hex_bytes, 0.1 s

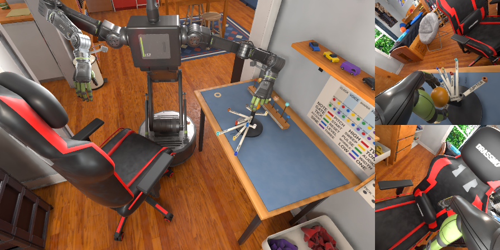R -461 615 784, 0 100 0, 4 0 -100, 96, tips 15 -12 123, 21 106 124, 4 106 125, -13 107 122, -28 104 102. L 356 718 797, 2 100 -1, 54 0 84, 58, tips 15 -10 125, 24 -83 125, 6 -83 125, -10 -41 65, -21 -38 58. Base. Camera 1604, 0 74 67, 100 1 0

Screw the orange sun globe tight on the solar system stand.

8008008008008008000008008008008008008008008008008008008008008008007FD7FE7FA7FC80E62B64580080080080080080080080080080180C80C7FA7F380C800800800
